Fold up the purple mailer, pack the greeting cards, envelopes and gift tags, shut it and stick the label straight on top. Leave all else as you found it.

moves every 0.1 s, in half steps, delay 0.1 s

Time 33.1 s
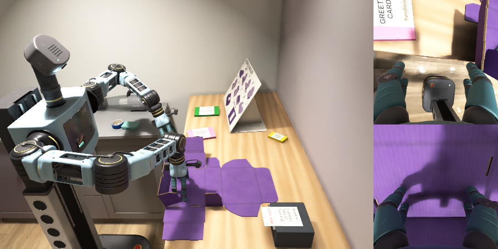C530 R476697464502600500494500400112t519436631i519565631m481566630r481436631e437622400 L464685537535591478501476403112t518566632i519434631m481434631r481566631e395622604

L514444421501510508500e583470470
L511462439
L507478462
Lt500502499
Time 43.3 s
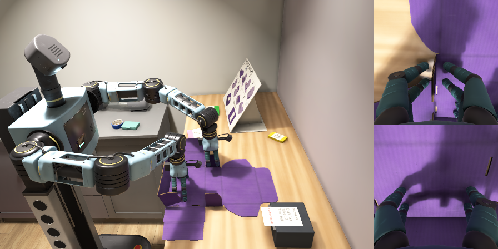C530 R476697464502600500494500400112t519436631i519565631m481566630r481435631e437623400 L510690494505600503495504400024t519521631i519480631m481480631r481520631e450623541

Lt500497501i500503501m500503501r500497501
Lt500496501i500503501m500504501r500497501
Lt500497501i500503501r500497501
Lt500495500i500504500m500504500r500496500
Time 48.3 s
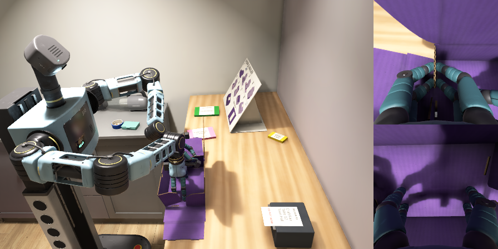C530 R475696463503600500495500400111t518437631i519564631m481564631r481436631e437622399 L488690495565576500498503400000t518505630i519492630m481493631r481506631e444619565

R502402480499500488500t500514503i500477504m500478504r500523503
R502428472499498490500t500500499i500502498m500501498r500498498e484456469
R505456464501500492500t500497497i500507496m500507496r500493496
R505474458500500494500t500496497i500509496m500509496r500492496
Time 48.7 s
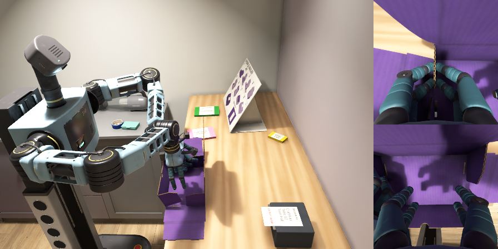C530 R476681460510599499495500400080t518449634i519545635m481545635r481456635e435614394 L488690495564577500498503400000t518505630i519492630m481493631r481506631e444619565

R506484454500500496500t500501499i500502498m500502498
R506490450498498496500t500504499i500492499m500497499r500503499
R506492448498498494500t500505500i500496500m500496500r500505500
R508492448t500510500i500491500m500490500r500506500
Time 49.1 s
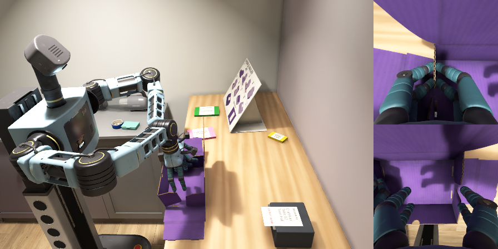C530 R477677453514599500496500400090t518447631i519553631m481553631r481448631e431611388 L488690495564577500498503400000t518505630i519492630m481493631r481506631e444619565

R508492448498500494500t500506500i500495500m500495500r500506500
R508494448500500494500t500510500i500490500m500490500r500506500
R506500454t500505500i500496500m500495500r500506500
R505506462500500496500t500505500i500491500m500490500r500506500
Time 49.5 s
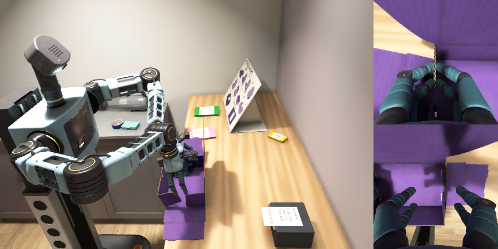C530 R478675445517598500496500400073t518456631i519545631m481545631r481455631e428611381 L488690495564577500498503400000t518505630i519492630m481493631r481506631e444619565

R502516474498500498500t500505500i500495500m500495500r500506500
R501524484t500505500i500490500m500490500r500511500
R501530492t500505500i500495500m500495500r500505500
R500532496t500510500i500495500m500495500r500510500
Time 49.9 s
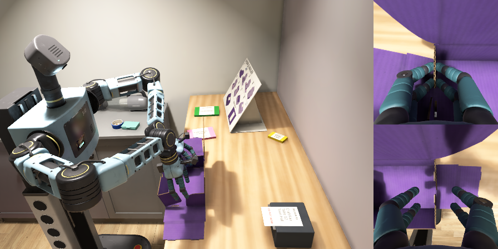C530 R479677439519598499497500400058t518462631i519537631m481537631r481462631e425612378 L488690495564577500498503400000t518505630i519492630m481493631r481506631e444619565

R500532500t500505500i500495500m500495500r500505500
R500532502t500509500i500494500m500490500r500510500
R502530504t500505500m500495500r500505500
R500530504t500510500i500490500m500490500r500510500
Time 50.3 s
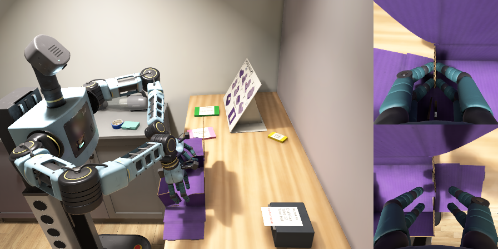C530 R479682439519598499496500400045t518470631i519531631m481530631r481470631e425614378 L488690495564577500498503400000t518505630i519492630m481493631r481506631e444619565

R500530506t500505500i500494500m500494500r500505500
R500528506t500505500i500494500m500494500r500505500
Ri500497499m500497499
R500510502t500506499i500491498m500492498r500508498
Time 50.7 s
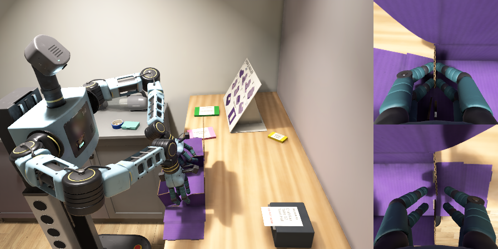C530 R479687440519598499497500400029t518478631i519523631m481522631r481478631e426616379 L488690495564577501498503400000t518505630i519492630m481493631r481506631e444619565

Rt500502499i500496499m500496499r500503499
Rt500506498i500491497m500491497r500509497
Rt500504501i500497501m500497501r500503501
Rt500503501
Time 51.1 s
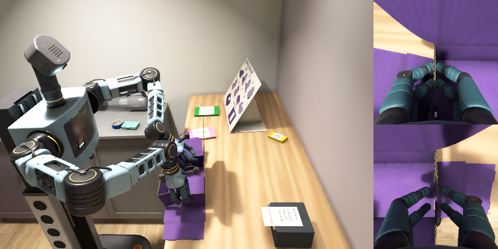C530 R479688440519598499497500400019t518483630i519517630m481516630r481483630e427617379 L488690495564577500498503400000t518505630i519492630m481493631r481506631e444619565

Rt500502501i500499502m500499502r500501502
Rt500504500i500497501m500497501r500503501
Rt500505500i500495500m500496500r500504500
Rt500505500i500495500m500495500r500505500
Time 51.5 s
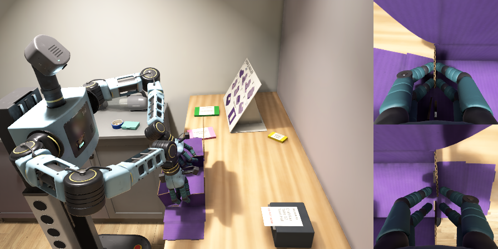C530 R479688440519598499497500400012t518487631i519514631m481514631r481486631e427617379 L488690495564577500498503400000t518505630i519492630m481493631r481506631e444619565

Rt500505500i500495500m500495500r500505500
Rt500505500i500495500m500495500r500505500
Rt500505500i500495500m500495500r500505500
Rt500501499i500498499m500498499r500501499
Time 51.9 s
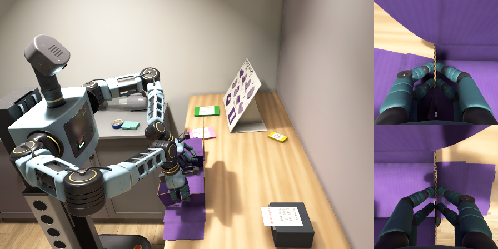C530 R479688440519598499496500400001t518492631i519510632m481509631r481491631e427617379 L488690495564577500498503400000t518505630i519492630m481493631r481506631e444619565

Rt500505497i500490495m500492496r500508496
Rt500509495i500483491m500485492r500515492
Rt500512494i500480489m500481490r500519490
R500500500500500496500i500481490
R500506500499500484500
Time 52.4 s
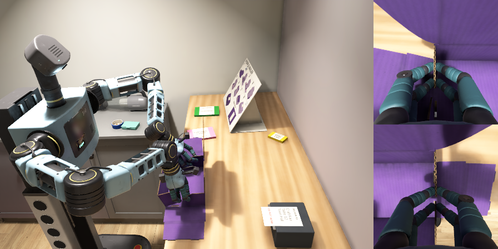C530 R479689440519598499496500400000t518494630i519508631m481506631r481493630e427617379 L488690495564577500498503400000t518505630i519492630m481493631r481506631e444619565

R500512500498500470500m500483491
R498520500499500458500e484502479
R498526502498500454500
R498534502498500452500
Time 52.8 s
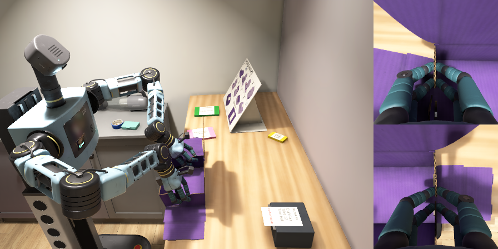C530 R479690440536593498496500400000t518494630i519507631m481506631r481493630e425617377 L488690495564577500498503400000t518505630i519492630m481493631r481506631e444619565

R498538502499498456500
R498534502501498468500
hold
hold
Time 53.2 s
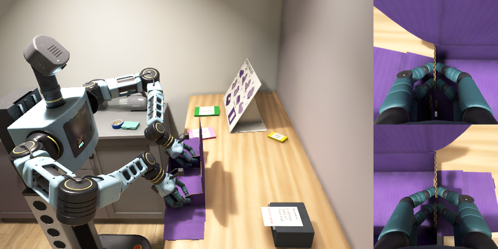C530 R479693440557582498497500400000t518494630i519508630m481506631r481493630e423620375 L488691495564577500498503400000t518505630i519492630m481493631r481506631e444620565

hold
hold
hold
L502502500500500500500t501488494r500482489
hold
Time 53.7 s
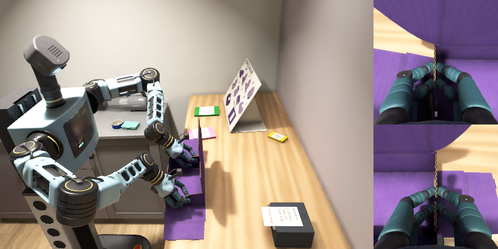C530 R479693440559581498497500400000t518494630i519508630m481506631r481493630e423621374 L488691495564577500498503400000t518505630i519492630m481493631r481506631e444620565

hold
hold
L500500500500500500500
hold
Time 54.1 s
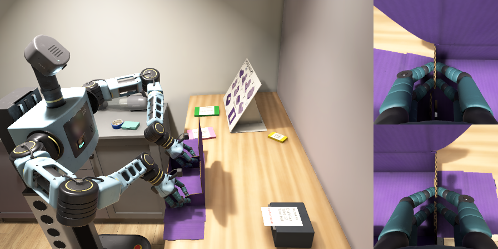C530 R479693440559581498497500400000t518494630i519508630m481506631r481493630e423621374 L488691495565576500498503400000t519505630i519492630m481493631r481506630e444620565

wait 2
Rt500514493i500478487m500478487r500522487 Lt500491496i500514493m500514493r500487493
Rt500517490i500472482m500473482r500527482 Lt500497499i500504498m500504498r500496498
Rt500518490i500471482m500472482r500528482 Lt500501500i500499500m500499500r500501500
Rt500518490 Lt500503500i500497500m500497500r500503500
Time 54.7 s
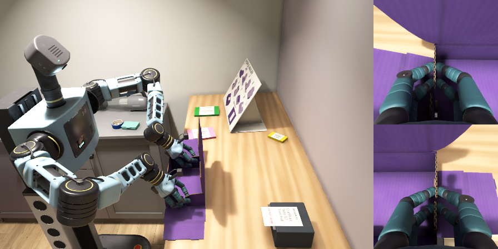C530 R479693440559581498497500400000t518495630i519507630m481506630r481493630e423621374 L488691496566575500497503400000t519506630i519492630m481492631r481507631e444620565

Rm500472482 Lt500506500i500495500m500495500r500506500
Lt500517500i500484500m500485499r500516500
Li500487500m500487499r500514500
Lt500510500i500491500m500491500r500510500
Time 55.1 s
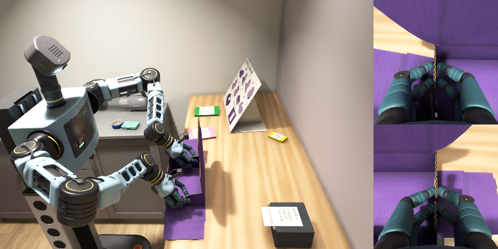C530 R479693440558581498497500400000t518495629i519507630m481506630r481493630e423621374 L488691496565576500498503400011t519513630i519486631m481486631r481513631e444620565

hold
hold
L500494500500500504500
L500466500499502516500m500499500
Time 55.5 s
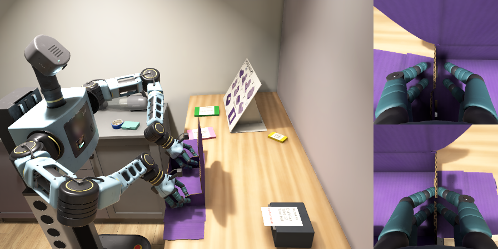C530 R479693440559581498497500400000t518495629i519507630m481506630r481493630e423621374 L488691496565576500498503400030t519523630i519477631m481478631r481523631e444620565

L500432500496502524500t500501500m500501500r500499500
L496398502494504528500t500496499i500507498m500507498r500493498
L493384511493504532500t500494499i500510498m500511497r500490497
L489398535493504532500t500496499i500506498m500506498r500494498
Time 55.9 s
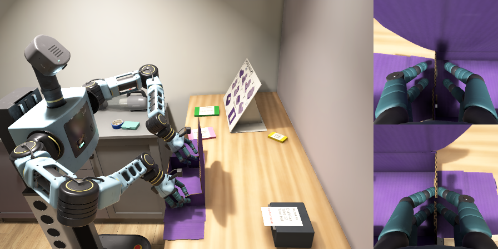C530 R479693440559581498497500400000t518495629i519507630m481506630r481493630e423621374 L488682496557582499496501400029t519523630i519478630m481479631r481522631e442615568

L489426563491502533500t500504501i500496501m500495501r500504501
L488462597491502533500t500508501i500490502m500488502r500511502
L488490623491502533500t500509501i500488502m500487502r500512502
L487506639491502533500t500507501i500491501m500490501r500510501
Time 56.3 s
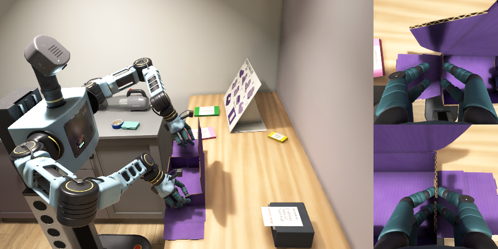C530 R479693440559581498497500400000t518495629i519507630m481506630r481493630e423621374 L485669504541591494495495400027t519523630i519480630m481480630r481520630e435610578

L489516644489504531500t500506500i500492500m500492500r500508500e413520581
L493524642482504529500r500506500
L497534634474506524500t500503500i500496500
L502552606473506518500
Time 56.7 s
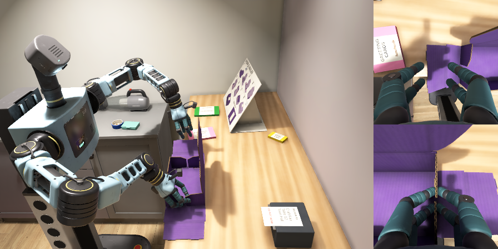C530 R479693440559581498497500400000t518495629i519507630m481506630r481493630e423621374 L483671527525596487494488401044t519531631i519470631m481470631r481530631e421613593

L502570570473506510500
L504588530475504506500
L502592498478504502500
L501572466482502501500
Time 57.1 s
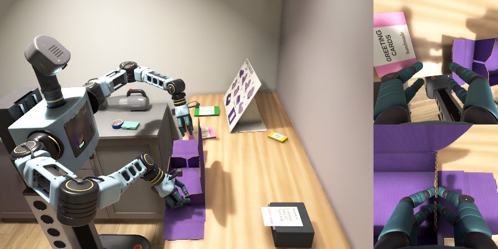C530 R479693440559581498497500400000t518495629i519507630m481506630r481493630e423621374 L483681541516594470492471405048t519532631i519468631m481468631r481532631e412619599

L499540440484502499500
L498504424482502499500
L497480409478504500500r500505501
L500466402478506496500t500508501r500510502e527496486
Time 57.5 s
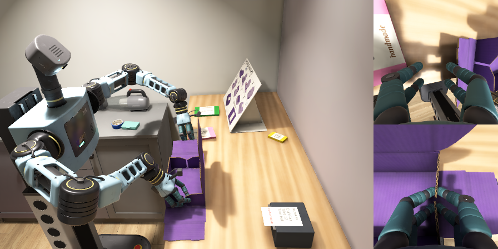C530 R480693441559581498497500400000t519495629i519507630m481506630r481493630e423621374 L484689535515590460491460409041t518526630i519468631m481468631r481524629e413621598

L504458404481506492500t500508501r500510502e523492486
L509450416483504487500r500505501
L510452425485504483500r500501500
L512454425490502475500r500499500
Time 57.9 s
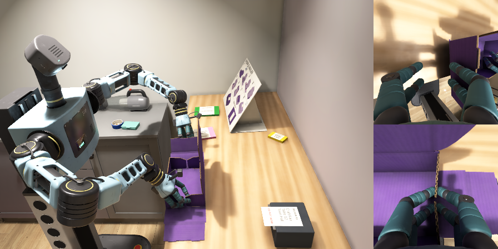C530 R480693440558581498497500400000t519495630i519507630m481506630r481493630e423620374 L484682519516584449487450414049t519533631i519468631m481468631r481534631e418621595

L514458421494502469500r500498500
L516468419497500468500t500497500i500505500m500505500r500496500
L519484417499500468500t500493499i500510499m500510499r500492499
L514504425498500472500t500499500i500499500m500499500r500503500
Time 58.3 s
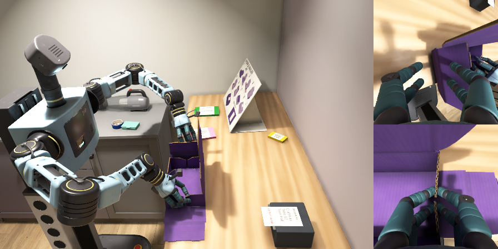C530 R480693440559581498497500400000t519495630i519507630m481506630r481493630e423621374 L487675507528579445478449416049t519533631i519469631m481469631r481530631e421619593

L507520432500500476500t500501500e534502473
L496532446502498478500r500511502e530508476
L492536455506496480500r500512502e526510478
L493532465517490483500r500513502
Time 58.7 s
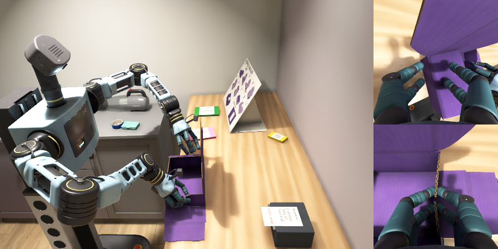C530 R480693441559581498497500400000t519495630i519507630m481506630r481493630e423621375 L489677497539574445471453417046t519532631i519469631m481469631r481525629e426620589

L500524474527482486500r500511501
L507516483535476485500r500506501
L511514487537472483500
L515516493540470479500r500499501
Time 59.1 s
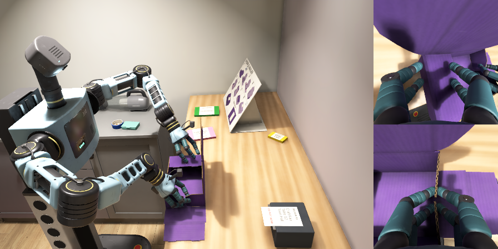C530 R480693440559581498497500400000t519495630i519507630m481506630r481493630e423621374 L488681492549576457474465410048t519532631i519468631m481468631r481539631e432621584

L514518497538470477500t500498500i500502500m500502500r500495500
L514522501534472477500t500497500i500505500m500505500r500496500
L514524503528474476500t500494499i500509499m500509499r500491499
L511526507524476478500t500494499i500509499m500509499r500490499
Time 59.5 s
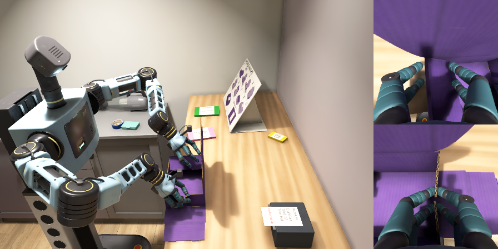C530 R480693440559581498497500400000t519495630i519507630m481506630r481493630e423621374 L491683491563575481486487402045t519531631i519469631m481469631r481539631e440621573

L509526511520480479500t500494499i500508499m500508499r500489499
L505532512514486479500t500495499i500506499m500506499r500490499
L501532514507492483500t500495500i500506499m500506499r500491499
L499526510503498488500t500496500i500505499m500505499r500491499
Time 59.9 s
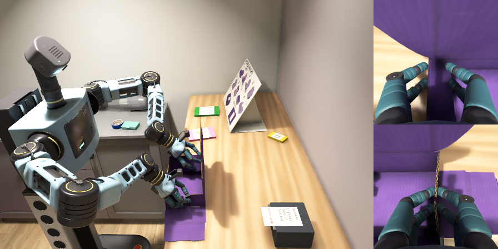C530 R480693440559581498497500400000t519495630i519507630m481506630r481493630e423621374 L492687492573568496496499400029t519524630i519478630m481478630r481533630e444625566

Lt500496500i500505499m500505499r500492499
Lt500495499i500506499m500506499r500491499
Lt500494499i500507499m500507499r500490499
Lt500494499i500508498m500508498r500489498
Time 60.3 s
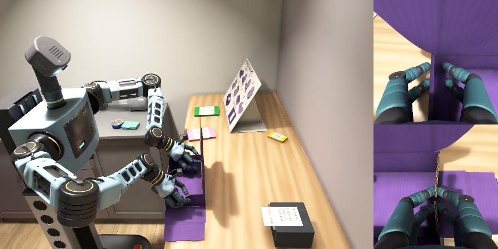C530 R480693440559581498497500400000t519495630i519507630m481506630r481493630e423621374 L492690493576564498497500400018t519519630i519484629m481484629r481527630e444627566

Lt500494499i500509498m500509498r500488498
Lt500494499i500510497m500510497r500488497
Lt500495498i500511496m500511496r500489497
Rt500520488i500469479m500470478r500530479 Lt500495498i500511495m500512495r500491497
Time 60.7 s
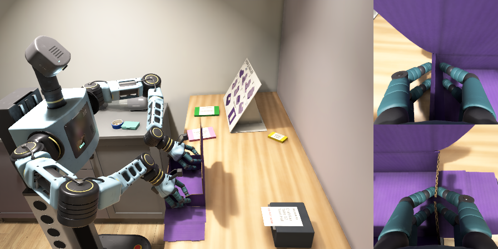C530 R480693440559581498497500400000t519495630i519507630m481506630r481493630e423621374 L492690494576565498498500400009t519513629i519487629m481487629r481520630e444627565

R498512498t500521487i500467477m500468476r500532477 L498502500502498498500t500494498i500512495m500513495r500490497
R498510498 L498502502504496498500t500494497i500513494m500514494r500489496
R498508498 Lt500493497i500514494m500515494r500488496
L498502502t500492496i500515493m500515493r500487495
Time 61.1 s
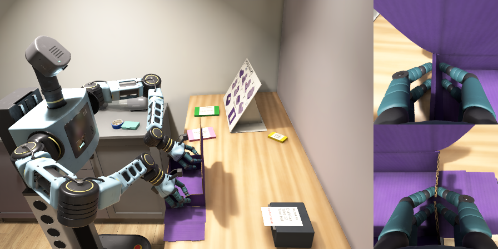C530 R480693440559581498497500400000t519495629i519507630m481506630r481494630e423621374 L492690494576565500499501400008t519512629i519488628m481488629r481519629e444627565

Li500515493m500516493r500486495
Lt500490496i500516492m500516492r500485494
L498500500i500517492m500517491r500484494
Lt500489495i500518491m500518490r500483493
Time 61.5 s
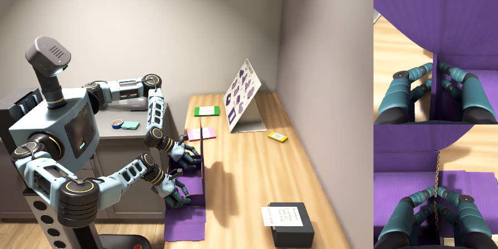C530 R480693440558581498497500400000t519495629i519507630m481506630r481493630e423621374 L492690494576565501500502400006t518512628i519489628m481489629r481518629e444627564

Lt500488495i500519490m500519490
Lt500487494i500520489m500520489r500482492
Li500521488m500521488r500481491
Lt500486493i500522487m500522487r500480490
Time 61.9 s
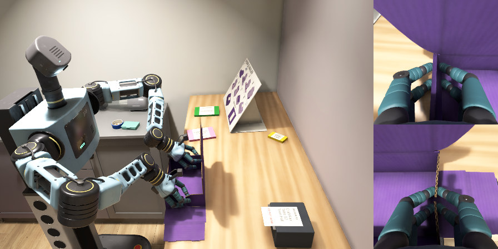C530 R480693440558581498497500400000t519495629i519507630m481506630r481493630e423621374 L492690494576565501500502400006t518512628i519490628m481490628r481517629e444627564

Li500523487m500523486r500479490
Lt500485493i500524486m500524486r500478490
Lt500484492i500524485m500525485r500478489
Li500525484m500526484r500477488
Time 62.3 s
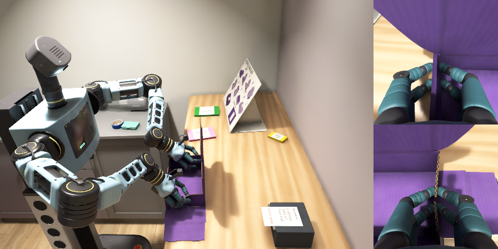C530 R480693440558581498497500400000t519495629i519507630m481506630r481494630e423621374 L492691494576565502500502400005t518512628i519490628m481490628r481516629e444627564

Lt500483491i500526483m500527483r500476487
Lt500482491i500527483m500527482r500475487
Lt500482490i500528482m500528481r500474486
L498498500
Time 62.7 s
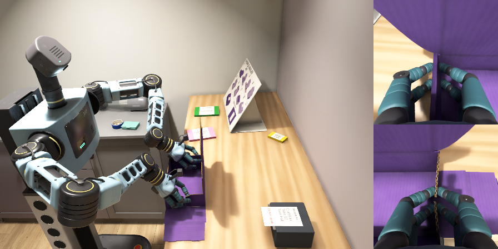C530 R480693440558581498497500400000t519495629i519507630m481506630r481494630e423621374 L492691494576565502500503400005t518511628i519490628m481490628r481516629e444627564

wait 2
L498496500t500488494i500519489m500519489r500483492
Lt500497499i500505498m500505498r500496499
Lt500502500i500498500m500498500r500502500
L498496500t500503500i500497500m500497500r500502500
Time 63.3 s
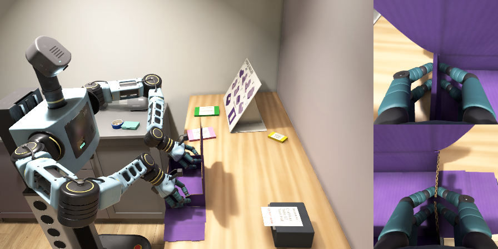C530 R480693440558581498497500400000t519495629i519507630m481506630r481493630e423621374 L492690494576565502500503400006t518512628i519490628m481490628r481516629e444627564

hold
hold
hold
hold
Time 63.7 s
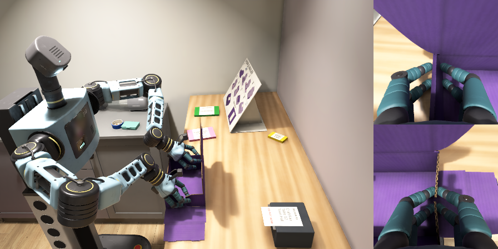C530 R480693440558581498497500400000t519495629i519507630m481506630r481494630e423621374 L492690494576564501500502400012t518515628i519487628m481487628r481520630e444627565

Rt499522486i500465475m500466475r500534475 L500504500t500501503i500499503m500499503r500503502
Rt499523486i500465474m500466474r500534474 L500506500
Lt500500502m500500502r500503501
Lt501497501i500503501m500503501
Lt501500500i500505500m500504500
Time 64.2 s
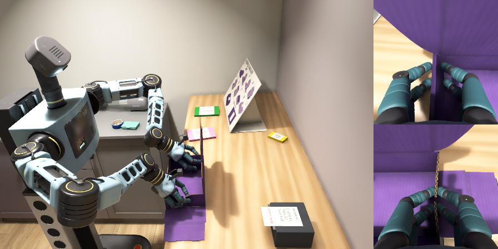C530 R480693440558581498497500400000t519495629i519507630m481506630r481494630e423621374 L492690494577564501500502400014t518516631i519486631m481486631r481524631e444627565

Li500505500m500505500
Lt500494498i500507497m500507497r500492498
L500500500t500483493i500521489m500521489r500476491
Lt500475487i500532478m500532479r500463482
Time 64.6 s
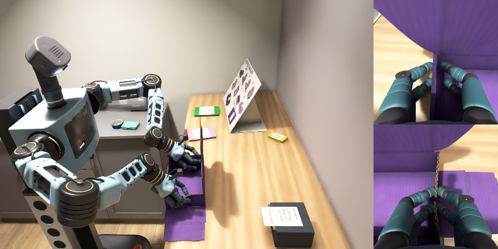C530 R480693440558581498497500400000t519495629i519507630m481506630r481494630e423621374 L492690494576565501500502400009t519515631i519489631m481489631r481522631e444627565

Lt500474486i500535475m500535475r500465481
Lt500476486r500471483
Lt500477487r500473485
hold
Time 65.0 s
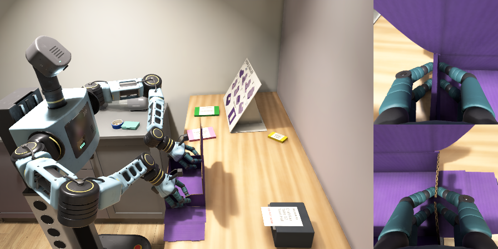C530 R480693440558581498497500400000t519495629i519507630m481506630r481494630e423621374 L492691495576565502500503400004t519511630i519491630m481491630r481514629e444627564

hold
L496504498499500492500t500482491i500528482m500528482r500479490
L494510498497500486500t500485493i500523486m500523486r500485493
L494516498497500486500t500488494i500520489m500520489r500488495
L496522498t500489496i500518491m500518491r500491497
L496524500t500490496i500516492m500516492r500489495
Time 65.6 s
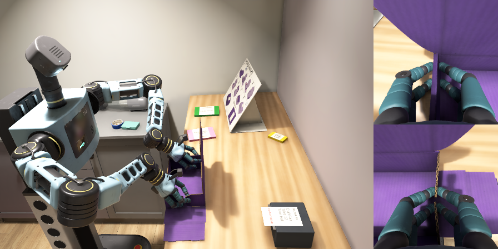C530 R480693440558581498497500400000t519495629i519507630m481506630r481494630e423621374 L492691495577563503501503400005t519512630i519491630m481490630r481514629e444628564

L496524500499502490500t500491496i500515493m500515493r500491496
Lt500492496i500514493m500514493r500492496
Lt500492497i500513494m500514494r500493497
Lt500493497m500513494
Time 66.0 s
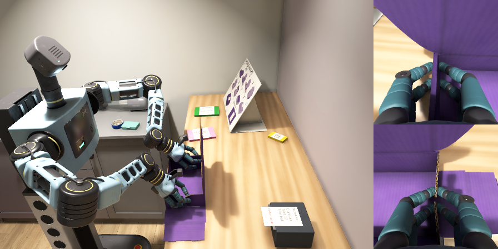C530 R480693440558581498497500400000t519495629i519507630m481506630r481494630e423621374 L492691494577564503502502400005t519511630i519490630m481489630r481514629e444628564

Li500513494r500494498
L496514500t500487494i500522488m500522488r500484493
L496498502t500479488i500533478m500533478r500473484
L496494500498502496500t500489495i500518491m500518491r500486494
L492496499499502512500t500501500i500499500m500499500r500502500
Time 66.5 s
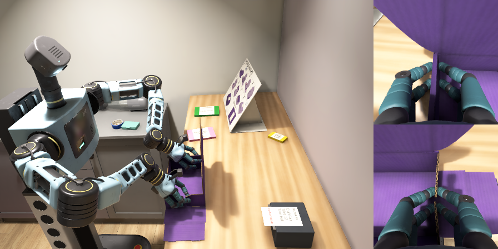C530 R480693440558581498497500400000t519495629i519507630m481506630r481494630e423621374 L492691494577564503502503400004t519511629i519490630m481490630r481513628e444628563

L490500499498502526500t500503500i500497500m500497500r500504500e500478504
L490506497499504538500t500505500i500495500m500495500r500506500e500478502
L492510499501502544500t500504500i500496500m500496500r500504500
L494512500500502548500
